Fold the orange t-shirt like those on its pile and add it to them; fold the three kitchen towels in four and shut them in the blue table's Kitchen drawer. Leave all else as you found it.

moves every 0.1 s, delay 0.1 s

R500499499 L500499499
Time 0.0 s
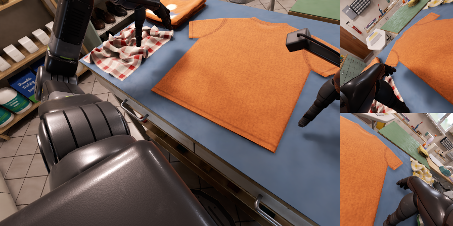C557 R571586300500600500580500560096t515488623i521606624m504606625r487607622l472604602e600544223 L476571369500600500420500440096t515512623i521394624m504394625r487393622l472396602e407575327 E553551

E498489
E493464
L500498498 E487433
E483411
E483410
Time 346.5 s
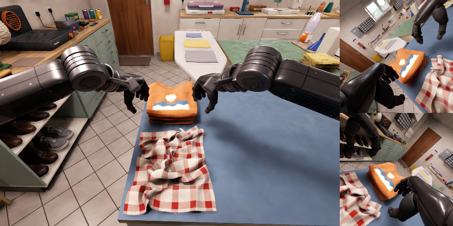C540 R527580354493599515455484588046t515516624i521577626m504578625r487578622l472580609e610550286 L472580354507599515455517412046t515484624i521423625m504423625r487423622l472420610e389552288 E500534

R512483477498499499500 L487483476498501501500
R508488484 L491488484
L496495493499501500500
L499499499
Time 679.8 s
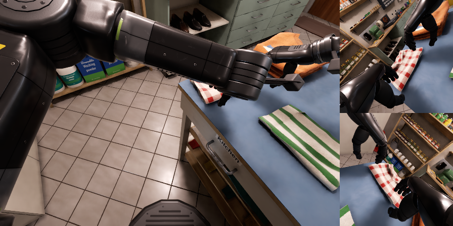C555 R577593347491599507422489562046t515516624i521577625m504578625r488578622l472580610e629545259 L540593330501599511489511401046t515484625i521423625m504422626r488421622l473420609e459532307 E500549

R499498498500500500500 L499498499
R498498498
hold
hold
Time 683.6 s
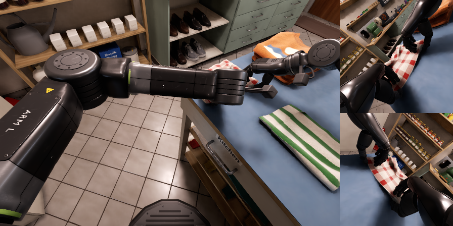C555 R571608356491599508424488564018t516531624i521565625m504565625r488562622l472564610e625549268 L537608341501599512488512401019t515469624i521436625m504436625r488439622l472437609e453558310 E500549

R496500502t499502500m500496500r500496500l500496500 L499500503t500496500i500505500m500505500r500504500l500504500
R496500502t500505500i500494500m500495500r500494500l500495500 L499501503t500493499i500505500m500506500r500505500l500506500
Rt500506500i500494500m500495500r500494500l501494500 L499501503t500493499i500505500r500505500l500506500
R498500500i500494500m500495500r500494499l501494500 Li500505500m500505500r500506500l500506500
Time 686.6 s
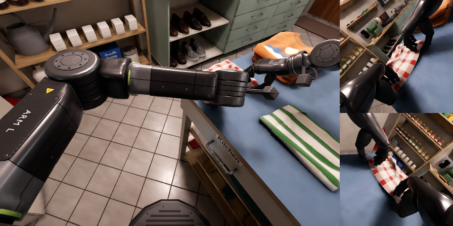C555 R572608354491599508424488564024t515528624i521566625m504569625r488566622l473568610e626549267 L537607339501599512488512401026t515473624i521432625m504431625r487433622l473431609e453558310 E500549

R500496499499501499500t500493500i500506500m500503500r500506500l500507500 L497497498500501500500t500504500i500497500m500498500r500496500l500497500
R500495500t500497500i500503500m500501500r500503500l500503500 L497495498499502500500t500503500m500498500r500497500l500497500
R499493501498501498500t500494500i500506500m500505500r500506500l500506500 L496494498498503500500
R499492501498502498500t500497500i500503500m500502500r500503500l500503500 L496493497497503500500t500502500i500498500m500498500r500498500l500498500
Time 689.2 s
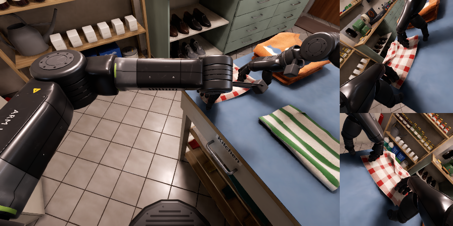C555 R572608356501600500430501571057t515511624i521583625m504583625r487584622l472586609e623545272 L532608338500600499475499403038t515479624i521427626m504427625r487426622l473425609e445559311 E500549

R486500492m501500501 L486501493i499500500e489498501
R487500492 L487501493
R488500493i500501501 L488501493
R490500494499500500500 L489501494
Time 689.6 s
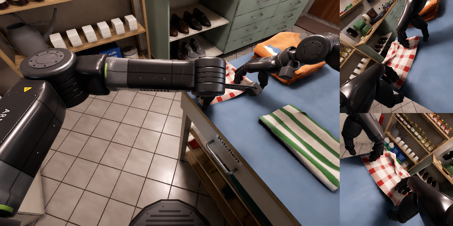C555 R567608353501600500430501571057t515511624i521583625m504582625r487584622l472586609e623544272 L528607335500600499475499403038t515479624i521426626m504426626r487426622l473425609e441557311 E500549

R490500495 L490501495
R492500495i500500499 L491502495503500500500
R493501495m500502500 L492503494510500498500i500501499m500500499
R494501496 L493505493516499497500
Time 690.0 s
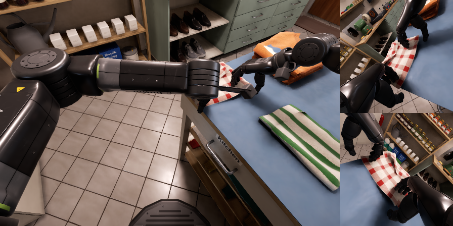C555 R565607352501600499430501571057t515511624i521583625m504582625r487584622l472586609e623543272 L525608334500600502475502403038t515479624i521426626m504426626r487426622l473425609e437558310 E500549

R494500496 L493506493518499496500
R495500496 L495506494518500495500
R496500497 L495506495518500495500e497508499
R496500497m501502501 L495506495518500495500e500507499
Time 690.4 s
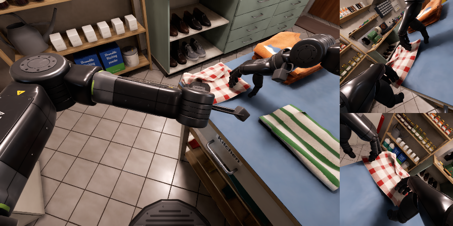C555 R563608351501600499430501571057t515511624i521583625m504583625r487584622l472586609e623543272 L523609333506596526476526406038t515479624i521426625m504426625r487426622l473425609e435561310 E500549

R496500497 L495506496518500496500i500501501
R496500497 L496505496516500496500m499501501
L496505496514500496500
R496500498 L497505497513500496500
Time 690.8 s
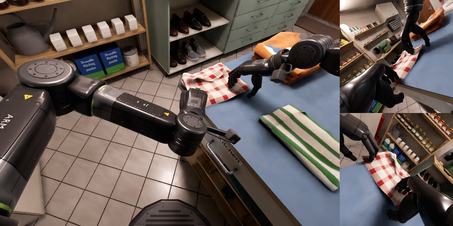C555 R562608350501600499430501571057t515511624i521583625m504584625r487584622l472586609e623543273 L522611332512588547478548415039t515479624i521426626m504426625r487426622l473425609e436565310 E500549

L497505498513500497500
R497500498m500502501 L497504498510500498500m500502500
L498502499i500503499
Lm501502499
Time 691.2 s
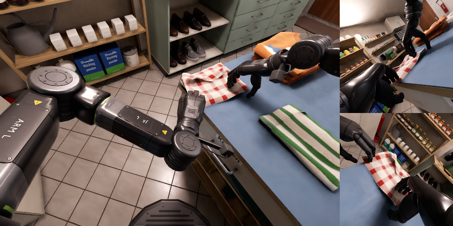C555 R561608350501600499430501571057t515511624i521583625m504583625r487584622l472586609e623543273 L521612332515579559480561424039t515479624i521426626m503426626r487426622l473425609e436568309 E500549

L499501500500499500500
hold
hold
R498501499500500501500t500501500i500499500m500501500r500498500l500498500 L498499499t500498500i500504500m500503500r500502500l500502500
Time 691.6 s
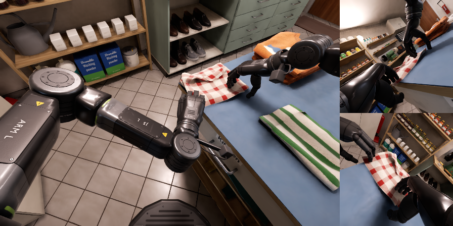C555 R561608350501600499430501571057t515511624i521583625m504583625r487584622l472586609e623543273 L521612332515578560481562424038t515479624i521426625m504427625r487426622l473425609e437568309 E500549

R498502499501500502500t501505500i500497500m500499499r500494500l500494500 L498499500t500497500i500502500m500501500r500505500l500505500e501495501
R498502500502500502500t500503501m500498500r500498500l500498500 L498498501t501493499i500504499m500502499r500505500e500495501
R498501500503500502500t500502500r500495500l500496500 L499498502t500497500i500504500m500504500
R497500500t500506500i500496501m500498501r500496500l500497500 Lt500497500i500504500m500504500r500502500l500502500
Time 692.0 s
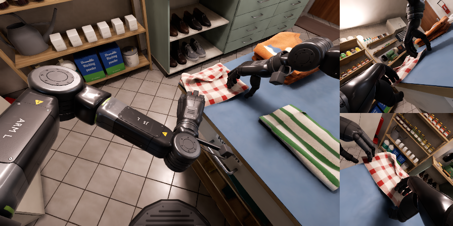C555 R561608351498600502430497571052t515514625i521581625m504581625r487580622l472582609e623544272 L521612333515579560481562424030t516474624i521429625m504429625r487431622l472429609e437567309 E500549

R497500500501499501500t500504500i500495501m500497501l500496500 L499498501i500504501m500504501r500503500l500503500
R497500501t500504500i500495500m500496500r500498500 L499498501t500497500i500505500m500505500
R497500501500500501500t500503500i500494500m500495500r500497500l500497500 Li500506500m500505500r500504500l500504500
R497500500t500503500m500495500 L499499501t500497501m500505500
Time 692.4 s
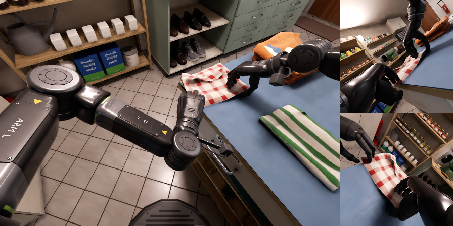C555 R560608351497600503429495571042t515519624i521576625m504576625r487575622l472577609e623545272 L521611333515579560481562424024t515472624i521433626m504433626r487435622l472433610e437567309 E500549

R497500500t500503499m500499500r500495500l500495500 L499499501t500497501i500506500m500505500r500504500l500504500
R497500500500500500500t500501500i500497500m500499501r500498500l500498500 L499499501t500497500r500502500l500502500
R497500501t500504500i500495499m500496500r500496500l500496500 L499499501t500497499i499505499m500503499r500505500l500505500
R497500501501500500500i500495500 L499499501t500492498i499507498m500504498r500506500l500506500
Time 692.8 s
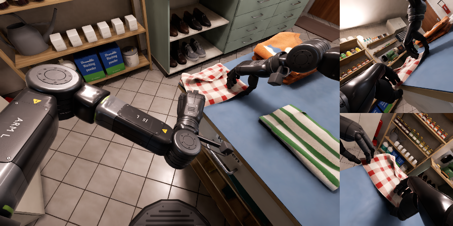C555 R559608352496600504430495571035t515522624i521572626m504572625r487571622l472573609e623545273 L521610334515579560481562424017t516469624i521437626m504437626r487439622l472437610e436566309 E500549

R497500501501500501500t500504500i500494500m500496500r500495500l500495500 L499499501t499496500i500506499m500506499r500503500l500503500
Rt500504500m500496500 L499498501
R498500500t500502500i500498500m500500501r500495500l500495500 L499498501t500499501i500505500r500501500l500501500
R498500500501500501500t500507499i500496499m500499500r500496500l501496500 L499498501i499502499m500501499r500504500l500504500
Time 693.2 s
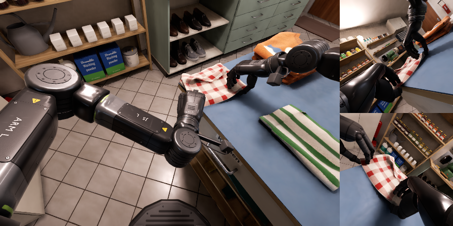C555 R559608353495600505430493571026t515526624i521567626m504568625r487566622l472568609e623545273 L521610335515579560481562424010t515466624i521441626m504441626r487442622l472440610e436566309 E500549

R498500500t501512497i500493498m500497499r500496500l501496500 L499499501t501493498i499505498m500503499r500505500l500505500
R498500500501500501500t501512497i500493498 L499499501t501488496i499508498m500504499r500504500
R497499500t500509498i500494499m500497500r500498500l500498500 L499498500t501487496i500508498m500505499
R497499501501500501500r500498500l500498500
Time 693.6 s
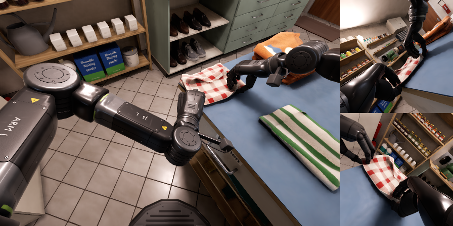C555 R558608353494600506430492571012t517536622i521560624m504565624r487562622l473564609e623545273 L521609335515579560481562424004t516461624i521442626m504442625r487447622l472445610e436566309 E500549

R497498501501500501500t500505499i500498500m500498500 Li500508497r500501500l500501500
R497499502501500501500t500505499i500497500m500497500r500497500l500497500 Lm500504498l500502500
R497498501501500501500e499497501 Lt501490496r500501500
R497499501502500501500t500504499i500497499m501496499r500498500l500498500 Lr500501500
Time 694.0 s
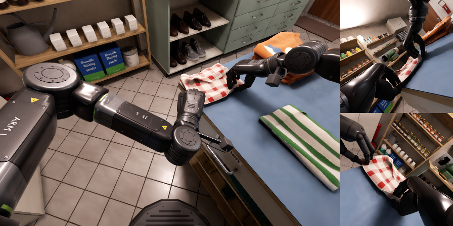C555 R557608354493599507430490571006t517539622i521557624m504563625r487559622l473561609e623545273 L521609335515579560481562424003t516460624i521442625m504443625r487448622l472447610e436566309 E500549

R498498500502500501500t499504499i500497499r500498500l500498500
Rm500497499r500498500l500498500
hold
Rt500504499l500499500
Rm500498500r500499500l500499500 L499500499
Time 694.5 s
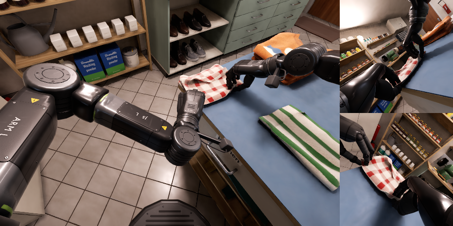C555 R557608354492599509430488570003t516540622i521556624m504561625r488556622l473558609e623545273 L521609336515579560481562424003t516460623i521442625m504443625r487449622l472447610e436566309 E500549

Rt500505499
Ri500497500m500497500r500499500
Rr500499500l500499500
Rt500505498i500496499m500497499r500499500
Rt500507498i500496499m500496499r500498500l500498500
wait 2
Ri499495498r500499500l500499500
Rt500508497m501496499
R499499500l500499500 L499499499
R499494501501498501500 L500494500498498500500
R499488502502496503500 L500488501496495501500
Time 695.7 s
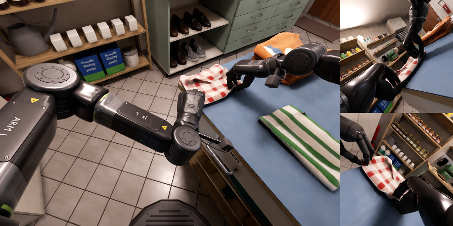C555 R557608354491599509430488570002t516540623i521555624m504559625r488553622l472555609e623545273 L521609336515579560481562424002t516460623i521442625m504443625r487449622l472447610e436566309 E500549

R500483502503494503500 L500482502496493501500
R500481502503494503500 L500479503496493501500e509489503
R500479503503494503500 L500477503496493501500i499508498e509487503
R500478503503494504500 L500476504496494500500e508487502
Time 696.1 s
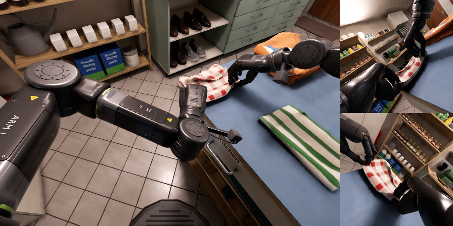C555 R557602355487598512426482564001t516540623i520556625m504558625r488553622l472555609e624546271 L521603336509582556487557419001t516459623i521443625m504443625r487449622l472447610e439562310 E500549

R500476503503495504500 L500475504496495500500
R501476503503497503500 L500474504496496500500t501491497
R501473504503499503500 L500472504496497501500
R501471504502499503500 L501471504497498500500
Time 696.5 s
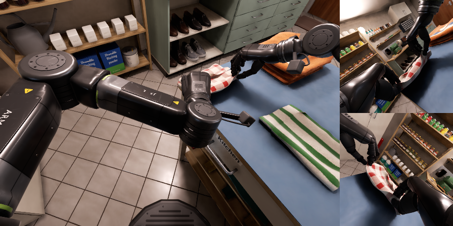C555 R557593357481597515423476559001t516540623i520556625m504558625r488553622l472555609e624546271 L522593338505585552492552415001t515460623i521444626m504443625r487449622l472447610e440557310 E500549

R501470504502498504500e500494500 L501469505497498500500e503482501
R501469505502498504500 L501468506496497500500e504480501
R502467505503498503500 L501465506496497500500
R502465505503499503500 L502464505496497500500
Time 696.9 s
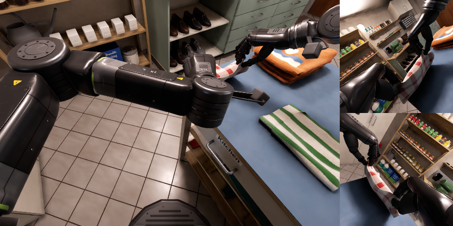C555 R558581359476596517423471557001t516541623i520556625m504558625r488553622l472555609e624544270 L522582340503588547495548412001t515460623i521444626m504443625r487449622l472447610e442550311 E500549

R502463505503498503500 L502463505497498500500
R502462505502498504500 L502462506497498501500
R503461505502498503500 L502460507497497500500e509475497
R503462505502499503500 L502461507496497500500e508470496
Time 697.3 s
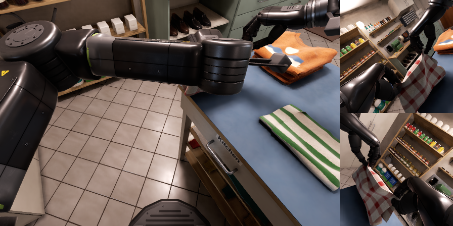C555 R559567362471594519423465554001t516541623i520556625m504558625r488553622l472555609e623541272 L523568343501590543497543410001t515460623i521444626m504443625r487449622l472447610e444542310 E500549

R501473503502499502500 L501473503e506476496
L499488500e503489498
Le500500500
hold
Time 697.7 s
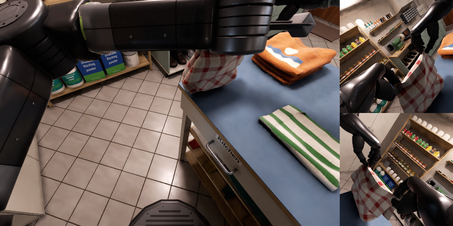C555 R560560363469593521423462552001t516541623i520556625m504558625r488553622l472555609e622540273 L524560344500591540500540409001t515460623i521444626m504443625r487449622l472447610e445537310 E500549

hold
hold
hold
R499498498
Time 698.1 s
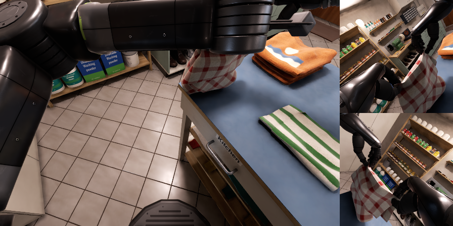C555 R560560363469593521423463552001t516541623i520556625m504558625r488553622l472555609e622540273 L524559344500591541499541409001t515460623i521444626m504443625r487449622l472447610e445537309 E500549

hold
hold
R499498499
hold
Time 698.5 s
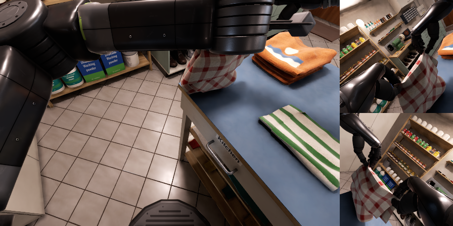C555 R560559363469593521423463552001t516541623i520556625m504558625r488553622l472555609e622540273 L524559344500591541500541409001t515460623i521444626m504443625r487449622l472447610e445537309 E500549

hold
hold
hold
hold
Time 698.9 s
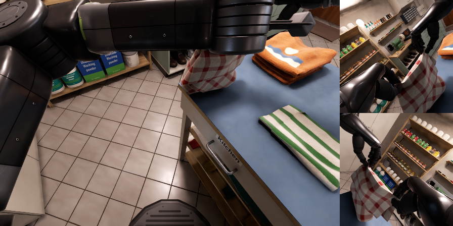C555 R560559363469593521423463552001t516541623i520556625m504558625r488553622l472555609e622540273 L524559344500591541500541409001t515460623i521444626m504443625r487449622l472447610e445537309 E500549

hold
hold
hold
hold
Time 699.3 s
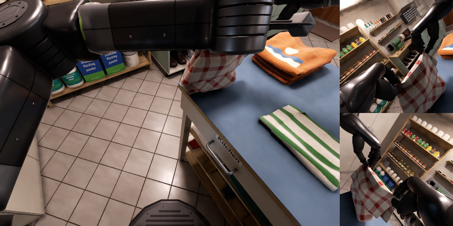C555 R560559363469593521423463552001t516541623i520556625m504558625r488553622l472555609e622540273 L524559344500591541500541409001t515460623i521444626m504443625r487449622l472447610e445537309 E500549

hold
hold
hold
hold
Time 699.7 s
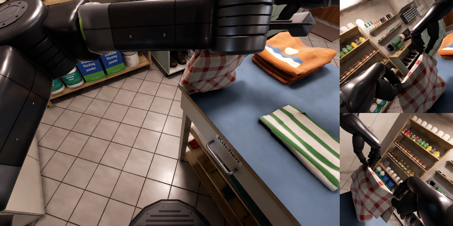C555 R560559363469593521423463552001t516541623i520556625m504558625r488553622l472555609e622540273 L524559344500591541500541409001t515460623i521444626m504443625r487449622l472447610e445537309 E500549

hold
hold
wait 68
R506497499 L506501499
R513496500 L514504499
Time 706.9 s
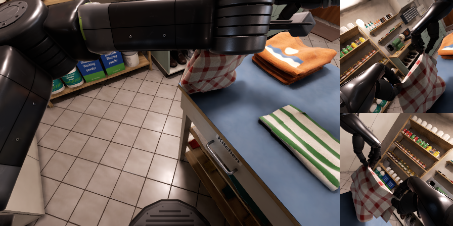C555 R560559363469593521423463552001t516541623i520556625m504558625r488553622l472555609e622540272 L525560344500591541500541409001t515460623i521444626m504443625r487449622l472447610e446537309 E500549

R516495500 L516506499e516499499
R513496500e501498497 L513505499e512494498
R506496499 Lt501494498i500505498m500502499r500498500l500498500
L501499499t500501500i500500499m500499500r500494500l500495500
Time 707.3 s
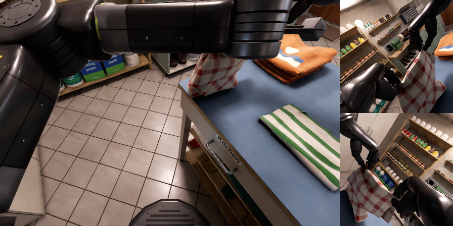C555 R565558363469593521424462552001t516541623i520556625m504558625r488553622l472555609e622539271 L530562344500591541499541409002t515460623i521444626m504443625r487448622l472447610e450536309 E500549

L498499499t500508501i500494499m500495500r501493499l500492500
R498498499 Lt500509501i500494500m500494500r500492500
Lt500508501r500493500l500494500
Li500497501l500494500
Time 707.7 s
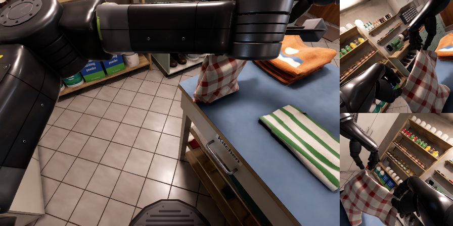C555 R565558363469593521423463552001t516541623i520556625m504558625r488553622l472555609e623539271 L530562344500591541500541409016t515468624i521438625m504437625r488439621l472439610e450536309 E500549

Lt500504500i500496500m500496500r500494500l500493500
hold
R499498499
Lt500502500i500498500m500498500r500498500l500498500
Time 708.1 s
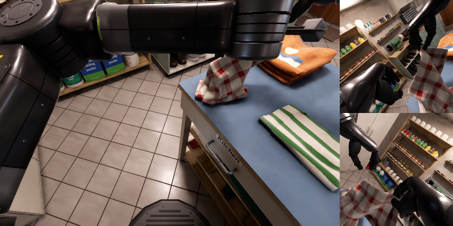C555 R565557363469593521423463552001t516541623i520556625m504558625r488553622l472555609e623539271 L530562344500591541500541409023t515472624i521434625m504434625r488434621l472432610e450536309 E500549

R499498499 Lt500505500i500495500m500496500r500496500l500495500
Li500496500r500496500
hold
R499498499 Lt500503500i500498500m500498500r500497500l500498500
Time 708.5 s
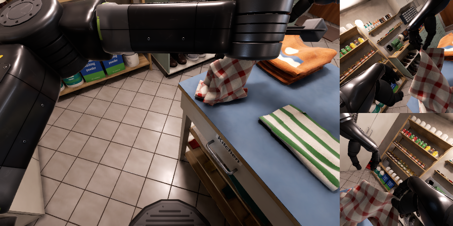C555 R566557363469593521423463552001t516541623i520556625m504558625r488553622l472555609e623539271 L530562344500591541500541409031t515476624i521430625m504430625r488430621l472427610e450536309 E500549

R499497499 Lt500504500i500496500m500496500r500496500l500496500
R499496499 L498499499t500503500i500497500m500497500r500497500l500497500
R499492498502502502500 L495498498501503500500t500504500i500496500m500496500r500497500l500496500
R500488498504504504500 L490497497503506500500r500498500
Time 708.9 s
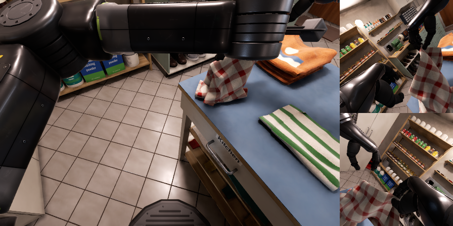C555 R565556364468592521424462553001t516541623i520556625m504558625r488553622l472555609e623539271 L529562344500591541499541409039t515480624i521426625m503426625r487426622l472424610e449536309 E500549

R502480498505505505500 L483494495503508499500t500503500i500497500m501497500r500497500l500498500
R502473498504504505500 L477492494503508499500t500502500i500498500m501498500r500497500l500498500
R503467498504504505500 L471490493503509499500m500498500
R503464498504505505500 L468490493503508500500t501502500i500498500m500498500r500498500l501498500e459499497
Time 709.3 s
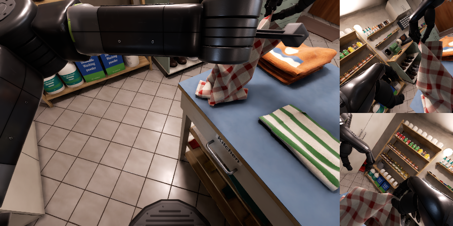C555 R567547364464589529430454555001t516541623i520556625m504558625r488553622l472555609e624539268 L522559343506589544489545411044t514483624i521423625m504423625r487422622l472421610e437536309 E500549

R504461499505505505500 L467490493503508500500e457497494
R504460498504505505500 L467489493503508500500t500503500i500498500m500498500r500498500l500498500
R504461498504504506500 L469489494503508499500
R503464498504504505500 L472491495503508499500
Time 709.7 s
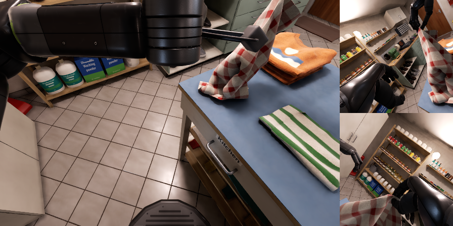C555 R569533364460584536437446556001t516541623i520556625m504558625r488553622l472555609e625536267 L510556341511587547480549415049t515485624i521421625m504421625r487421621l472419610e421536306 E500549

R502466498505504505500e500491496 L476492498503509499500
R501467498505505504500 L478492500502509499500
R501468498504505504500 L479492502502508499500
R501469498504505503500 L480492503502508499500
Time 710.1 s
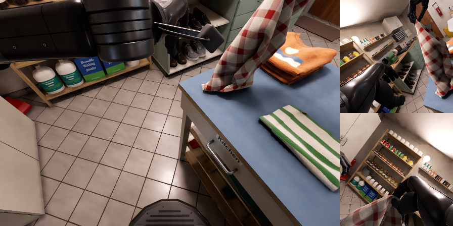C555 R570520364457579544444439556001t516541623i520556625m504558625r488553622l472555609e625532265 L502552341518586549471552420050t515486624i521421625m504421625r487420621l472419610e407539302 E500549

R501469498504504504500 L480493506502509499500
R500469497505504504500 L479492508502509499500e471506483
R500470497505504504500 L479493510502509499500e472505482
R500470497504504503500 L480492511502508499500
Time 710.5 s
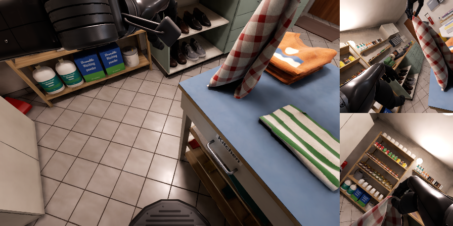C555 R570508363456574550451433555001t516541623i520556625m504558625r488553622l472555609e625530265 L495550344524584548462554425050t515486624i521421625m504421625r487420621l472419610e396541295 E500549

R500469497504504503500 L481493512501508499500
R500469498504505504500 L482493514501508499500
R500469498505505504500 L482494515502509499500
R500472497504504503500e497490499 L484494515502508499500
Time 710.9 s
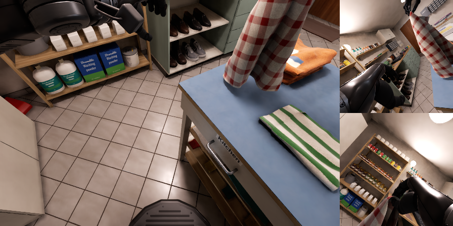C555 R571497363455569557458428555001t516541622i520556625m504558625r488553622l472555609e624527265 L488548350530583547454556431050t515486624i521421625m504421625r487420621l472419610e388543290 E500549

R499480497503502502500e498492498 L489495510502505499500
L495497503501502499500
L499499499
hold
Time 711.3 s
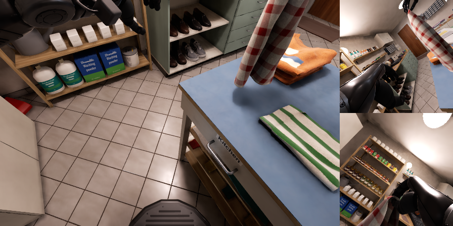C555 R571492363455567559460426553001t516541622i520556625m504558625r488553622l472555609e623525265 L486547352534582546452557434050t515486624i521421625m504421625r487420621l472419610e386544288 E500549

hold
hold
hold
hold
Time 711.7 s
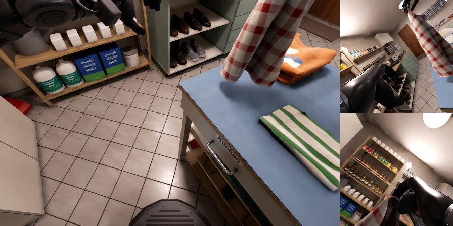C555 R571492363455567559460426553001t516541622i520556625m504558625r488553622l472555609e623525265 L486547352534582546452557434050t515486624i521421625m504421625r487420621l472419610e386544288 E500549

hold
hold
hold
hold
